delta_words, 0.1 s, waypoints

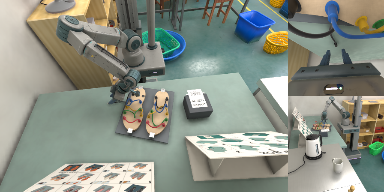R -239 665 449, -65 76 0, -1 -1 -100, 37. Camera 1516, -6 82 57, 100 8 0

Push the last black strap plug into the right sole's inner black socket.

R left 2 down 4 away 1 ccw 1
